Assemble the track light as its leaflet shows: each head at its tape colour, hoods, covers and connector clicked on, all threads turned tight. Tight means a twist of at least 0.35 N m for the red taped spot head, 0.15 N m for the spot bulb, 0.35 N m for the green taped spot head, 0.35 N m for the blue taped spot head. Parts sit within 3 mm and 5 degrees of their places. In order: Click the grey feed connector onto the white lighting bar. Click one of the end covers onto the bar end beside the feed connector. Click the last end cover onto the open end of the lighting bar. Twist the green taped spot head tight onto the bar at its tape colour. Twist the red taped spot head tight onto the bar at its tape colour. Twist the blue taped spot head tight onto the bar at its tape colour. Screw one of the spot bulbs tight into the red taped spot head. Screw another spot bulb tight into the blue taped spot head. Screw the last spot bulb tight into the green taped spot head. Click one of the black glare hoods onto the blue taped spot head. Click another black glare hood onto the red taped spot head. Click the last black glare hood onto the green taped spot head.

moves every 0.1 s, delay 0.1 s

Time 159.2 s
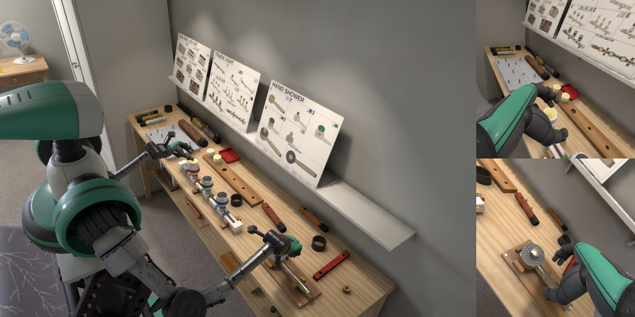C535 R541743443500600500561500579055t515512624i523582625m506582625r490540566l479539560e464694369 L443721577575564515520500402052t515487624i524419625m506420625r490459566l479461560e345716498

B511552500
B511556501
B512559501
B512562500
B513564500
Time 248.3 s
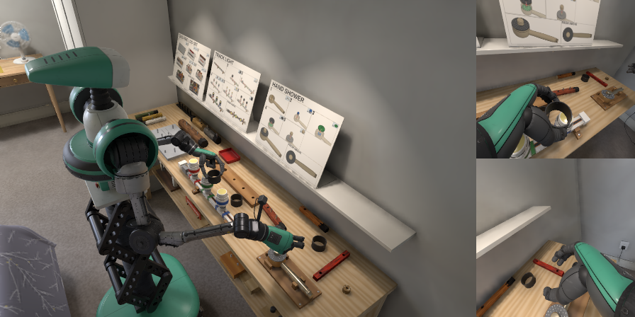C535 R551719442547564560578501438053t515513624i523581625m507581625r490540566l479539559e427712434 L476721531527572436407501463051t513486624i524420625m506419625r490457556l478458551e364712578

B500479499
B500483500
B500488500
B500492500
hold
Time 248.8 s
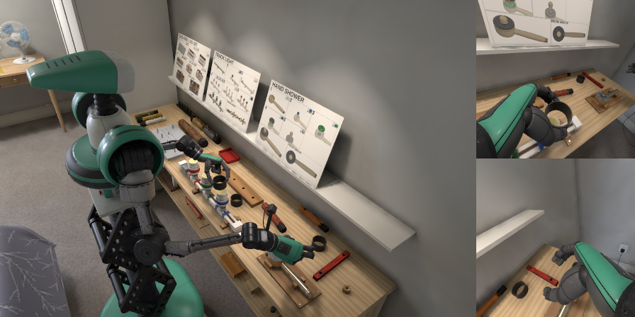C535 R556719433547564560578501438053t515513624i523581625m507581625r490540566l479539559e431712427 L482721522526572436407501463051t514486624i524420625m506419625r490457556l478458551e369712571

hold
hold
hold
hold
hold
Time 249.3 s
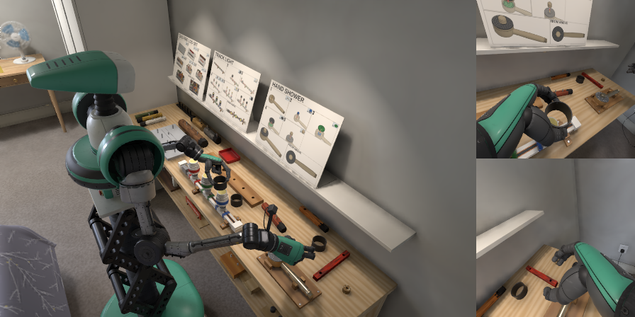C535 R556718433547564560578500438053t515513624i523581625m507581625r490540566l479539559e431712427 L482721522527572435407501463051t514486624i524420625m506419625r490457556l478458551e369712571

L500508500
L499515500501500500500
L499517500
L499515500
L499510500
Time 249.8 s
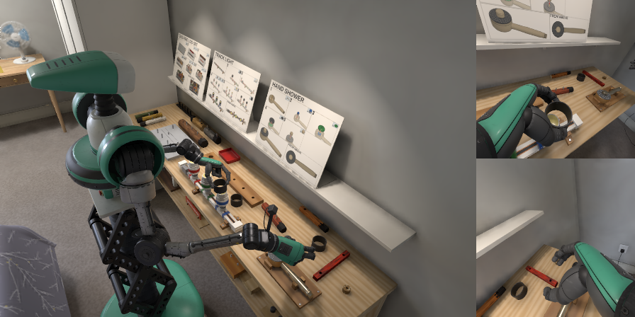C535 R556719433547564560578500438053t515513624i523581625m507581625r490540566l479539559e431712427 L481727522527572436407501463051t514486624i524420625m506419625r490457556l478458551e367713570

hold
hold
Lt506456485
L500500501
L501500502500500501500
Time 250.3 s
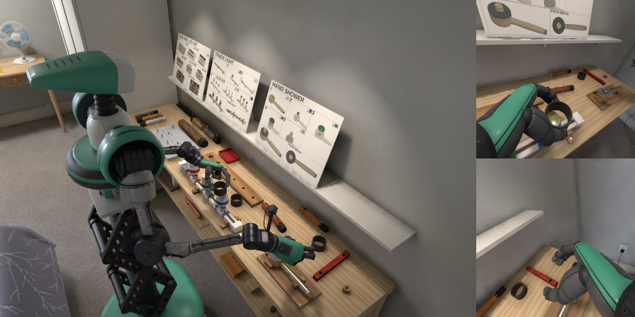C535 R556719433547564560578500438053t515513624i523581625m507581625r490540566l479539559e431712427 L481729522527572436407501463051t515486625i524420625m506419625r490457556l478458551e366713570

L503500504
L504500504
L503501505
L502502504
L502503503501500500500
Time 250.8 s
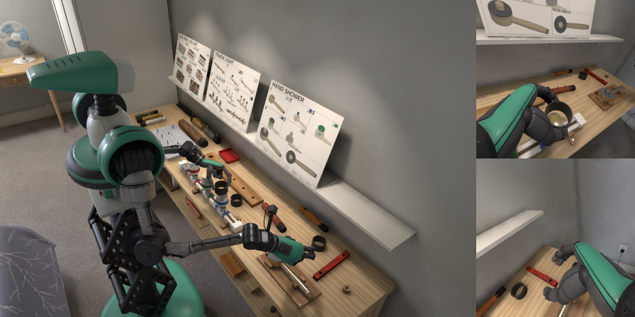C535 R556719433547564560578501438053t515513624i523581625m507581625r490540566l479539559e431712427 L483729524526573436407500463051t515486625i524420625m506420625r490457556l478458551e368712571

L501504502
L501505501
L500506500500500501500
L500505499
L500505500
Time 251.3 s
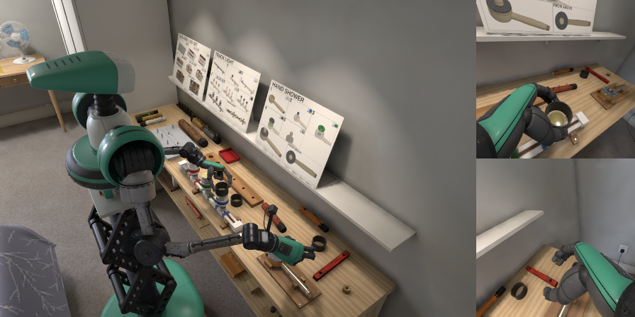C535 R556719433547564560578500438053t515513624i523581625m507581625r490540566l479539559e431712427 L483732525525573437407500463051t515486625i524420625m506420625r490457556l478458551e368712571

L500505500
L500505500501500501500
L500505500
L500505500
L499506500
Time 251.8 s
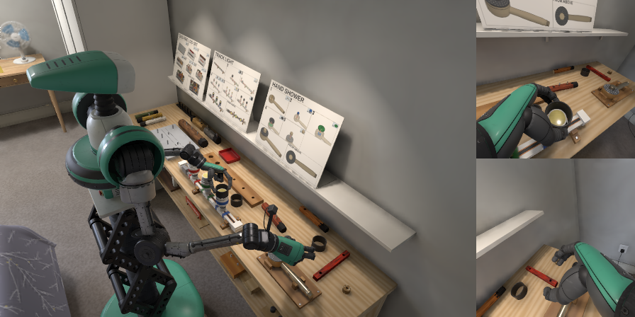C535 R556719433547564560578501438053t515513624i523581625m507581625r490540566l479539559e431712427 L483735525524574437407499463051t515486625i524420625m506420625r490457556l478458551e368713570

L499505500
L500505500
L500507500
L500509500
L500511500
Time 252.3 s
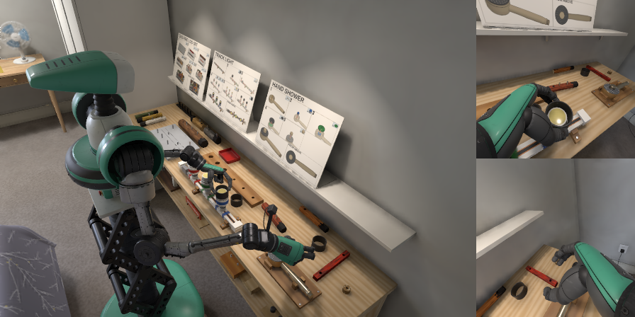C535 R556718433548564560578500438053t515513624i523581625m507581625r490540566l479539559e431712427 L483736525526574437407501463051t516486625i524421625m507420625r490457556l478458551e367713570

L499513501
L499514501
L499514501
L499512499t502455485m499520495
L499514499
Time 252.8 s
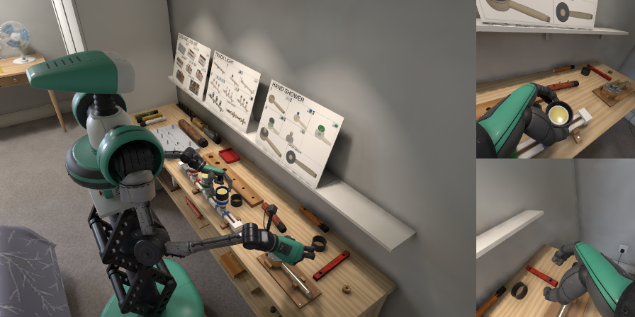C535 R556718433547564560578500438053t515513624i523581625m507581625r490540566l479539559e431712427 L483739525526573437407501463051t519486625i524420625m507420625r490457556l478458551e367713570

L499515499i498523496m499521494
L502500500500500500500
L502500500
hold
hold
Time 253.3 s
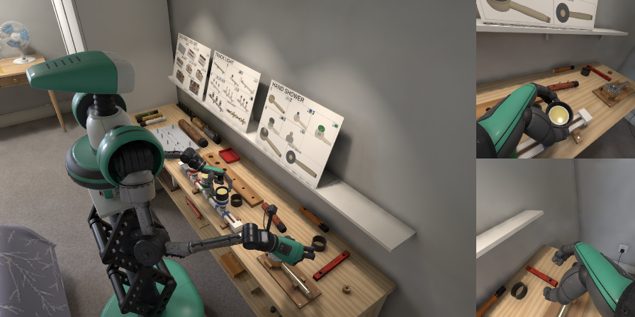C535 R556719433547564560578500438053t515513624i523581625m507581625r490540566l479539559e431712427 L483739525526573437407501463051t518487625i525421625m507421625r490457556l478458551e367713570

hold
hold
R500501502500499500500m500501500 Lt502456486i497521496m499520494
R496503512498493501500t500494500i500506500m500506500 L501501499500500500500t500478496i499510499m500510498
R492505523496486501500t500492500i500508500m500508500 L501500500500500499500t501500500i501500500m501500500
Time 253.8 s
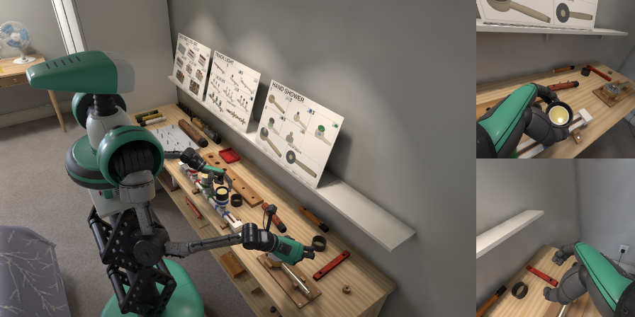C535 R555719435545565561581500441056t515512624i523582625m507582625r490540566l479539559e431712426 L483739525526573437407502463052t518487625i524421625m506421625r490457556l478458551e367713570

R490506529495483501500 L501499500t500501500i501499500m500499500
R489505530495482501500 L500497500t500501500i500498500m500498500
R488505530496482501500 L497487506499499499500i500498500m500498500
R488505530496482501500 L493478516499496499500t501501500i500497500m500497500
R488505531495481500500 L487478529499491499500t499508499i499492500m500492500r500501502l500501501
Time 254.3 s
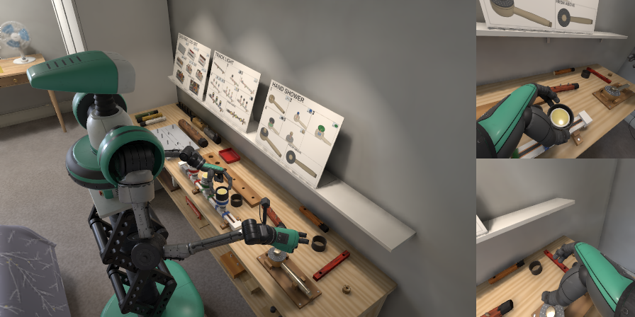C535 R548723452522572566595498470069t515505624i524589625m507589625r490540566l479539559e431709420 L482733529529572437408503460058t518491624i525418625m507418625r490457556l478458551e364712571

R488505532495481499500 L483483539499487499500t498506500i499494500r500502506l501502505
R488505532495482499500 L481491545499485499500t498502500i499498500m500497500r500501505l500502504
R488505532495482499500 L481496548499485499500r500501503l501501506
R488505531496482499500 L481500549499484499500t499498500r500502503
R488505531496482499500 L481503549499484499500t499498500r500502503l501500504
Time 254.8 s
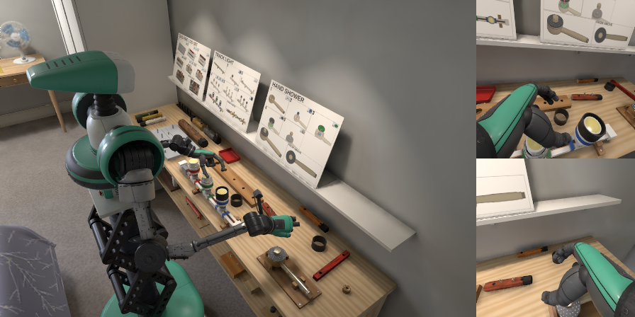C535 R541726469501578563600495505069t515505624i524589625m507589625r490540566l479539559e435706416 L473729553547570446422503437067t516495624i524413625m507412625r490460562l479461557e348710573

R488505532496482498500 L481505548499484499500r500501503l500500502
R488506532496482498500 L482505548499484499500e477494496
R488505532496482497500 L482505549499484499500r500499501
R488505532496482497500 L481505549499484499500r500499501
R488505532496482497500 L481505548499484499500r500499501
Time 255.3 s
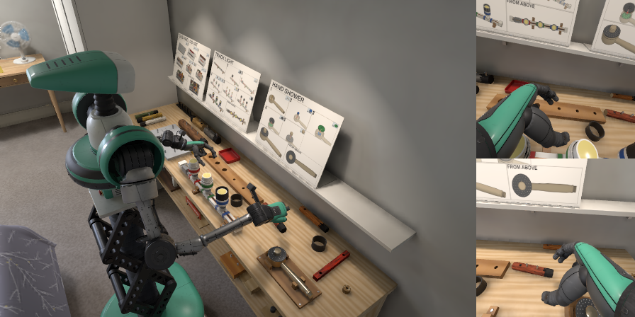C535 R533729486485583553592492539069t515505624i524589625m507589625r490540566l479539559e442704417 L464731580562568461444503417066t515494624i524413625m507412625r490460565l479461559e336707570

R487505533497482496500 L482505548499484499500
R487505532497482496500 L482505548499483499500
R487506532497482496500 L482505548499483499500
R487505532497482496500 L482505548499484499500e499502491
R487505533498482496500 L482505548499484499500e502503493
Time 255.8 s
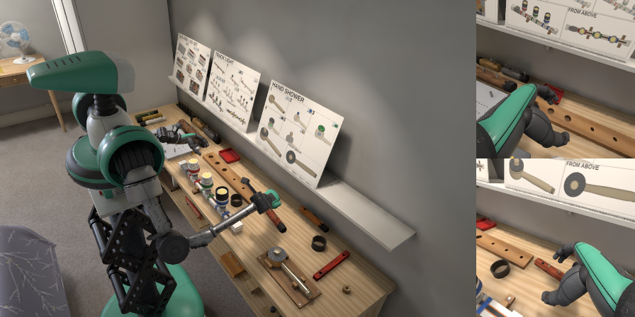C535 R526733503475588541573490568069t515505624i524589625m507589625r490540566l479539559e451704422 L454733607572566480471502404066t515494624i524413625m507412625r490460566l479461559e333708564

R487505533498482495500 L482505548500484499500e506505492
R486506533498482495500 L482505548499483499500e509507492
R486505532499482495500 L483504548499483499500e512507495
R486506532499482495500 L483504547499484499500
R486506532500482495500 L484504546500485499500
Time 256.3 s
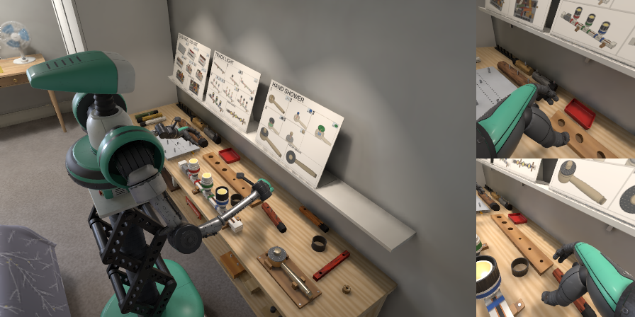C535 R519736520471591528544487589069t515505624i524589625m507589625r490540566l479539559e459704432 L445736634576564501501500400066t515494624i524413625m507412625r490460566l479461559e337710562

R486507532500482495500 L485504543500485499500
R486508531500482495500 L487503536499487499500
R486510530500482494500 L490502528499490499500
R486512529501483494500 L494501515500494500500
R485515527501483495500
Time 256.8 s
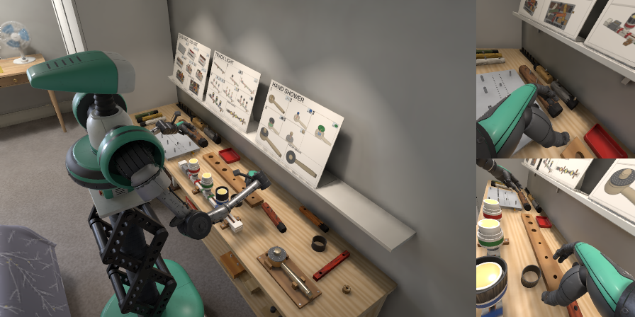C535 R511742536472594519511484598069t515505624i524589625m507589625r490540566l479539559e464703446 L439738651576563515521499402066t515494624i524413625m507412625r490460566l479461559e345713562

R487519520501486496500 L500500500
R490521512501491497500
R494514505501496499500
R498505501
R500500500500500500500
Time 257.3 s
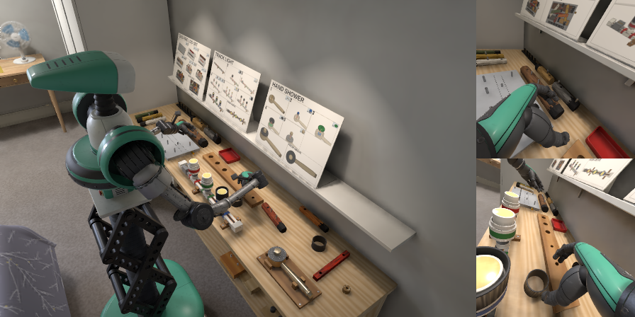C535 R507750542473595516495482598069t515505624i524589625m507589625r490540566l479539559e465703453 L439738652576564516521499402066t515494624i524413625m507412625r490460566l479461559e346713562

hold
R499501499
R496508498
R494516497
R492521498
R492522500500499499500
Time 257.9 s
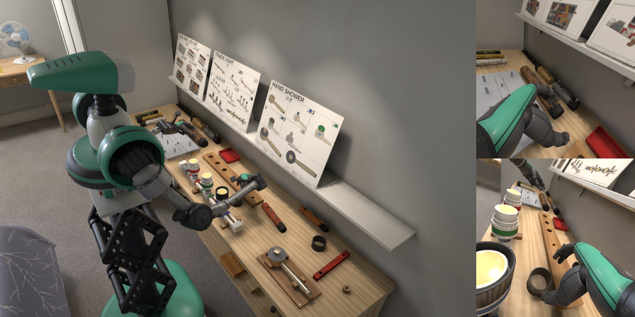C535 R505755541473595516495483598069t515505624i524589625m507589625r490540566l479539559e463704453 L439738651576564516521499402066t515494624i524413625m507412625r490460566l479461559e346713562

R492521501
R494519502
R496515502
R497511502
R498506501
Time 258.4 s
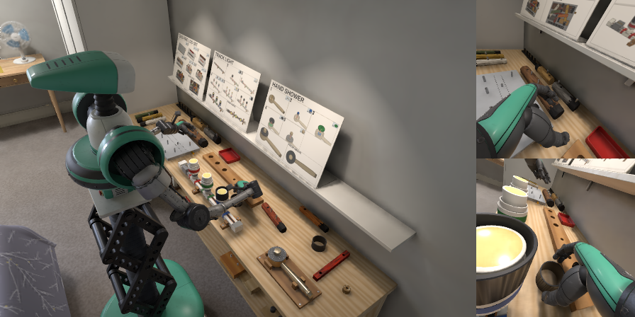C535 R502765542474595515494483598069t515505624i524589625m507589625r490540566l479539559e461706456 L439738651576564516521499402066t515494624i524413625m507412625r490460566l479461559e346713562

hold
R500500500
hold
Rt500504500i500497500m500497500
Rt500509500i500491500m500492500
Rt500513500i500488500m500488500
Rt500511500i500488500m500488500
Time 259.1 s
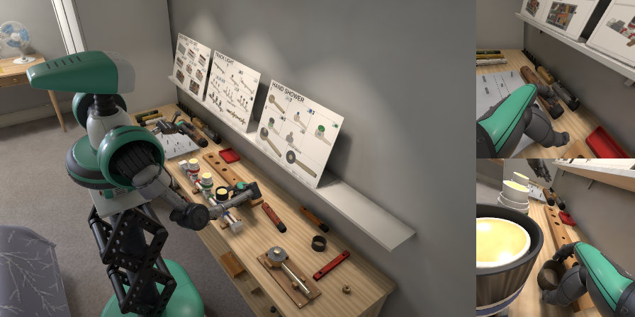C535 R502766542474595515494483598057t515511624i524583625m507583626r490540566l479539559e461706456 L439738651576564516521499402066t515494624i524413625m507412625r490460566l479461559e346713562

Rt501506500i500498500m500498499
Rt502524496i499491499m499491497r500500497l500500498
Rt504541489i498484497m499484495
Rt504544486i498479496m499480494r500500497l500500497
R500498501t504545485i498476495m500477493r500500497
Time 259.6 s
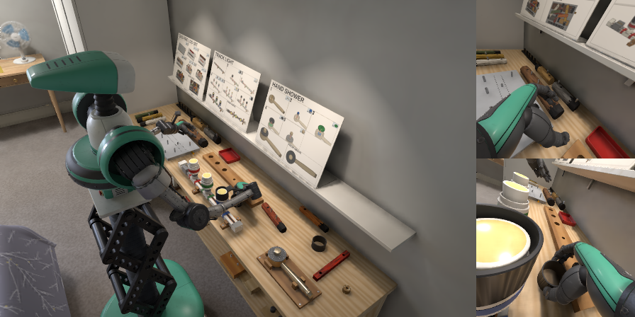C535 R502766542474595515494483598051t515514624i524580626m506581625r490540564l479539557e461706456 L439738651576564516521499402066t515494624i524413625m507412625r490460566l479461559e346713562

R500486502r500500497l501501498
R499472506r500500497l501501498
R494464516r500500497l500501498
R488463527
R483465535r500501497l500500498
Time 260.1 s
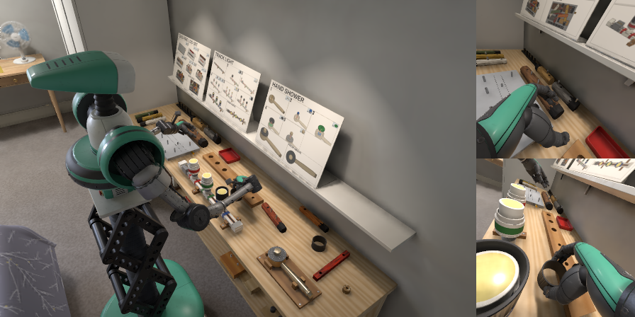C535 R500754547474595515494483598051t515514625i524580626m507581625r491540559l479541554e462705456 L439738651576564516521499402066t515494624i524413625m507412625r490460566l479461559e346713562

R479468538
R475470538500501500500l500501498
R471471535r499501499e502496514
R466472531e504495510
R462473526501500500500e506494506
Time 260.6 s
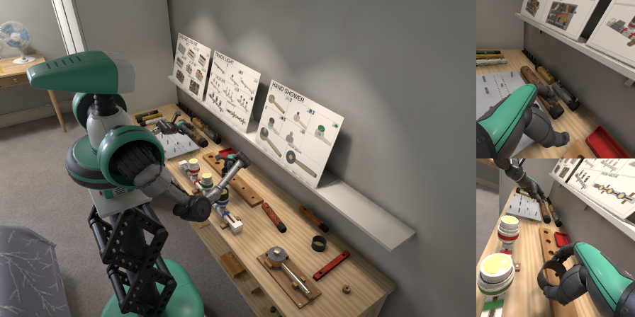C535 R487738567474595515495484599051t515514625i524580626m507581625r490541557l478542551e463703465 L439738652576564516521499402066t515494624i524413625m507412625r490460566l479461559e346713562

R458474521t503544485r500502499e503496504
R456475518e505496503
R453477516501500501500e502498505
R453479513e501498506
R453483512e501497508
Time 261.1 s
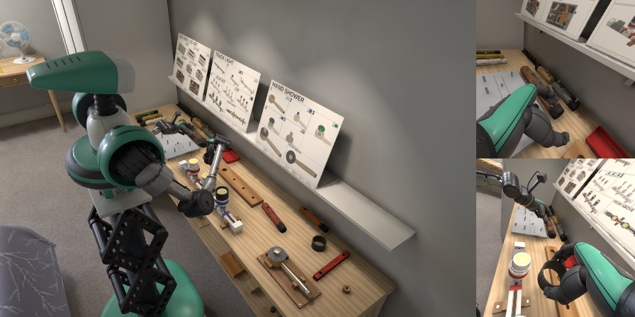C535 R463725578474595515495483598051t514514625i524580625m507581625r490543556l478542551e465701467 L439738651576564516521499402066t515494624i524413625m507412625r490460566l479461559e346713562

R456492511e496500510
R469506508
R484517504
R495515501
hold
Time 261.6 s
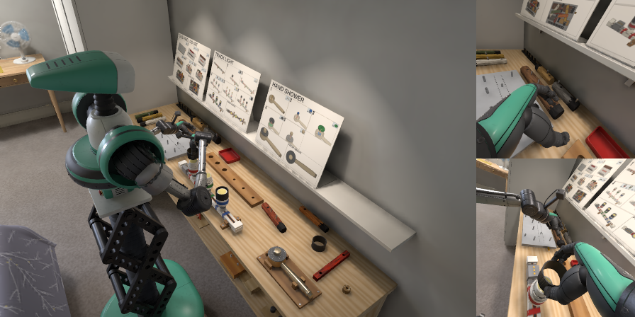C535 R447727582474595515495483598051t514514625i524580625m507581625r490543556l478542551e462703470 L439738652576564516521499402066t515494624i524413625m507412625r490460566l479461559e346713562

hold
hold
Rt505544485
R500502499
R500504498
R500505498499500500500
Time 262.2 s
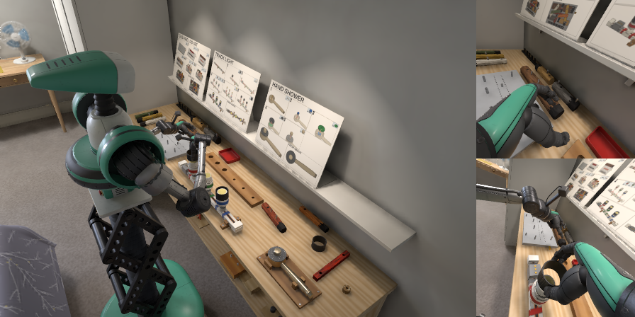C535 R447728582474595515495483598051t514514625i524580625m507581625r490543556l478542551e461703469 L439738652576564516521499402066t515494624i524413625m507412625r490460566l479461559e346713562

R500505499
R500505499
R500505499
R500505500499500500500
R500505500
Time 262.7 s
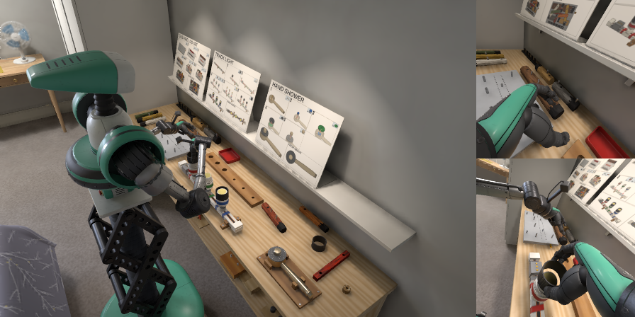C535 R447730582474595514495484599051t514514625i524580625m507581625r490543556l478542551e461703469 L439738651576564516521499402066t515494624i524413625m507412625r490460566l479461559e346713562

R500504500
R500505500
R500505500499500500500
R500505500
R500505500t506544485i497476495
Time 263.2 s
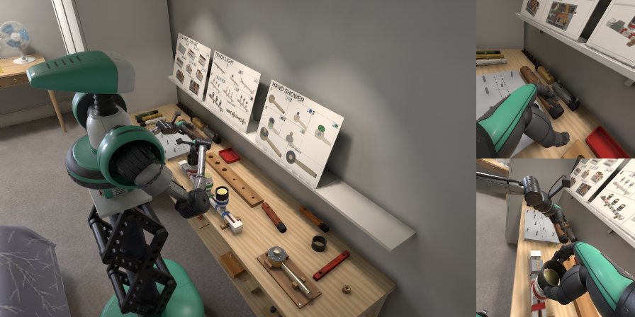C535 R447733582474596513495486599051t514514625i524580625m507581625r490543556l478542551e461703469 L439738651576564516521499402066t515494624i524413625m507412625r490460566l479461559e346713562

R499505500
R500505500
R500505500
R500505500
R500505500
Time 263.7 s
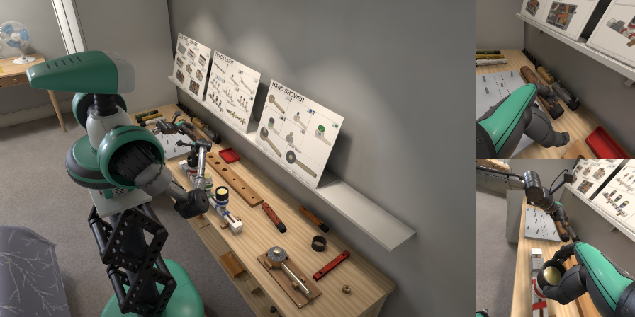C535 R447736582473596513495485599051t516514625i524580625m507580625r490543556l478542551e460704469 L439738651576564516521499402066t515494624i524413625m507412625r490460566l479461559e346713562

R500506499
R501508499
R501510500
R501512500
R502513500t502545484m499479495
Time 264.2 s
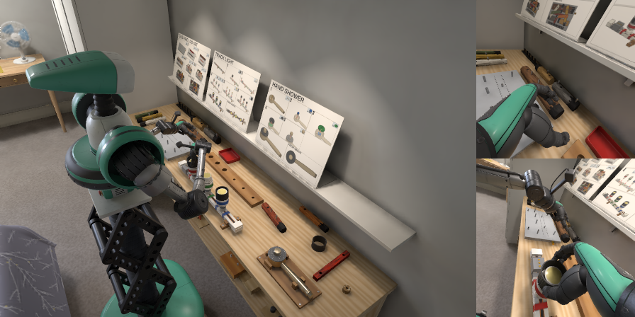C535 R447738582474596514495484599051t517514625i524580625m507580624r490543556l478542551e459704469 L439737651576563516521499402066t515494624i524413625m507412625r490460566l479461559e346713562

R500510499
R499511498 L500499500
R499513499
R499515499
R499516499t503544485i498476495m499477494
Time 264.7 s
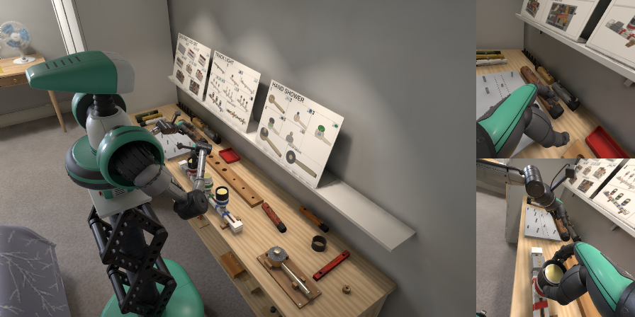C535 R447739582474595514495484599051t517514624i524580625m506580625r490543556l478542551e459704469 L439737651576563516521499402066t515494624i524413625m507412625r490460566l479461559e346713562

R501500501500500500500
hold
hold
hold
hold
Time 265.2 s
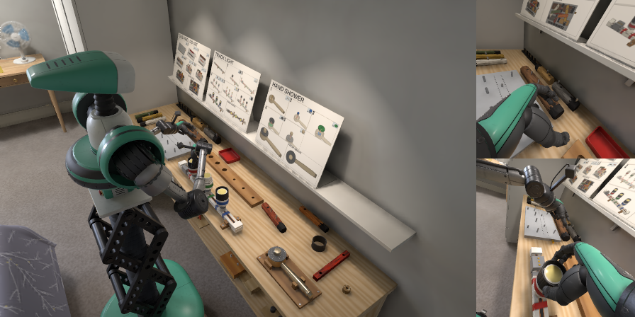C535 R447739582474595514495485599051t517514624i524580625m506580625r490543556l478542551e459704469 L439737651576564516521499402066t515494624i524413625m507412625r490460566l479461559e346713562

hold
R500501501t501528494i499486498m500486497
R500499501502500500500t500505500i500498500m500498500
Rt500499500i500501500m500501500
R501497500501500501500t500499500i500502500m500502500
R504486497500502502500i500502500m500502500
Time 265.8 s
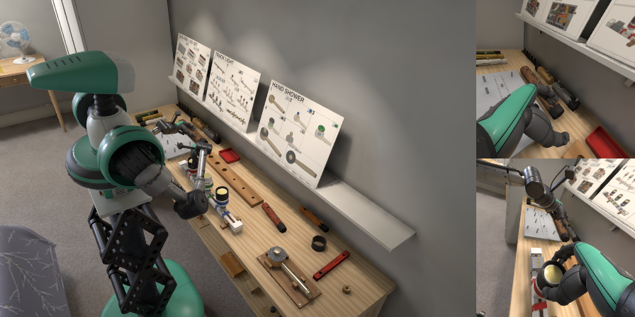C535 R447738582473595515495483598055t517511624i524581626m506581626r490543556l478542551e459704469 L439737651576564516521499402066t515494624i524413625m507412625r490460566l479461559e346713562

R510474494500504503500t500499500i500502500m500502500
R522473486500508506500t500493500i500507500m500507500r500498502l500499502
R534478478499512509500t499492500i500509500m500509500r500499504l501498503
R541486472499515511500t498495500i500505500m500505500r500497504l501498505
R544493470500515511500i499500500m500500499r500499505l500499504
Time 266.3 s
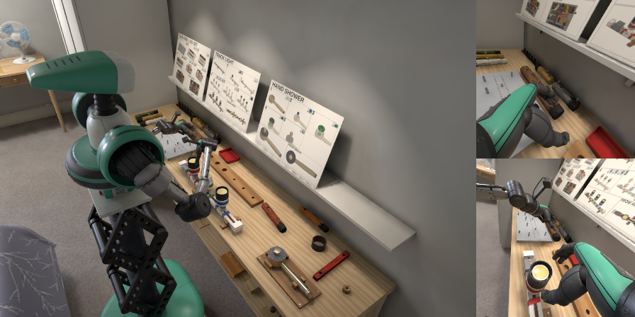C535 R458727575466592519511484598070t517504624i524590626m506590626r490542559l479540554e463704459 L439737652576563516521499402066t515494624i524413625m507412625r490460566l479461559e346713562

R544497470501515511500t499501500i500498500r500500504
R544499470501515510500i500499500m500499500r500500504l500500502
R544501469501516509500r500500502
R545501469502516509500r500500502l501500502
R545501469503516508500r500500502
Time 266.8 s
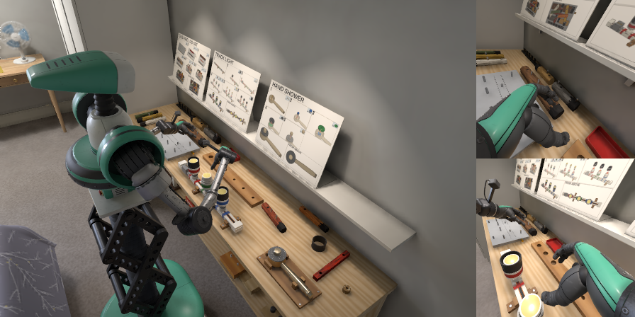C535 R482725559457584533542487590069t515505624i524589626m506589625r490540564l478539558e463703443 L439737651576564516521499402066t515494624i524413625m507412625r490460566l479461559e345713562

R544501469503516507500
R543502469502516507500l500500501
R544502469502516507500
R543502468503516506500
R542502467503516505500
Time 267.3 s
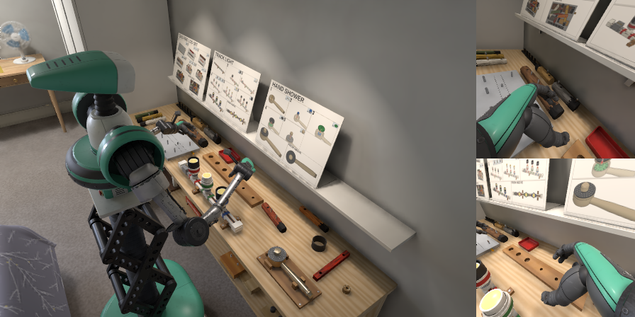C535 R506725543459576550569490572069t515505624i524589626m506589625r490540566l479539560e462701431 L439737651576564516521499402066t515494624i524413625m507412625r490460566l479461559e345713562

R540505466503516504500
R539506465503517504500
R538508464502517504500
R536508463502517503500
R535510462502517502500
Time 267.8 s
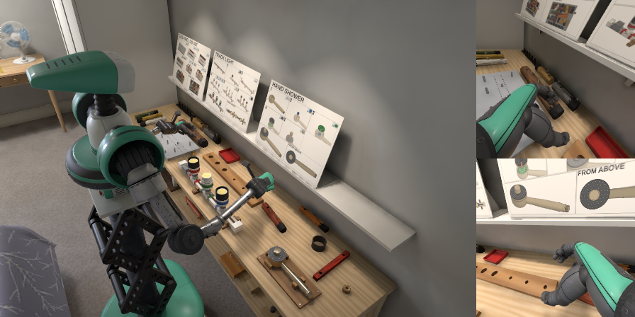C535 R528728524471570565588493547069t515505624i524589626m506589625r490540566l479539560e458700423 L439737651576564516521499402066t515494624i524413625m507412625r490460566l479461559e346713562

R533512460502517502500
R531514459501516502500
R530515459501516502500
R529515460501517502500
R528515460500517502500
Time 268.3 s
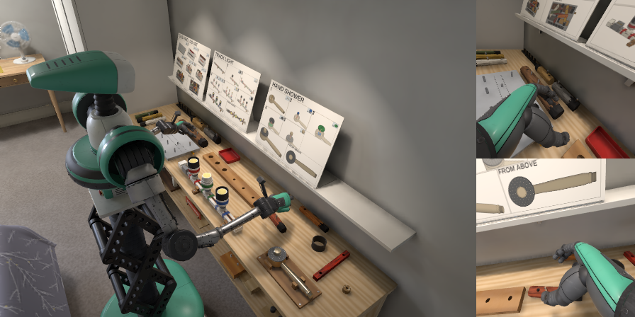C535 R546734502490567574598495517069t515505624i524589626m506589625r490540566l479539560e454700418 L439737651576564516521499402066t515494624i524413625m507412625r490460566l479461559e346713562

R528515459500517501500
R527516459500517501500
R527516460499517502500
R528516460498517502500
R529517461498517501500
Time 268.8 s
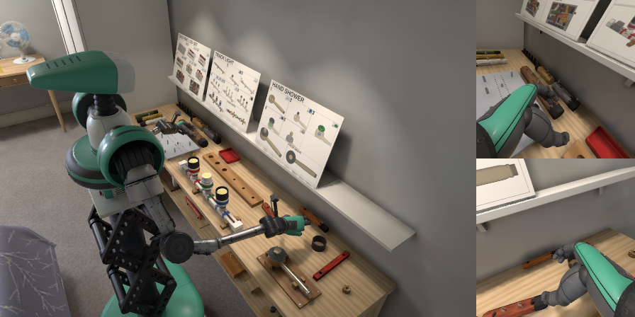C535 R562742480512567573599499486069t515505624i524589626m506589625r490540566l479539560e453701419 L439737651576564516521499402066t515494624i524413625m507412625r490460566l479461559e346713562

R530518464498517502500
R530520468497516502500
R529522475497515502500
R523523491498512502500
R516520505498507501500
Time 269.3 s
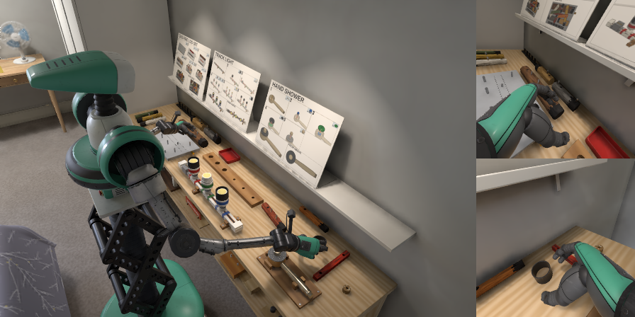C535 R578753462529570565591501458069t515505624i524589626m506589625r490540566l479539560e461701429 L439737651576564516521499402066t515494624i524413625m507412625r490460566l479461559e346713562

R508512508498503500500
hold
R500500501
hold
R501500502500501500500
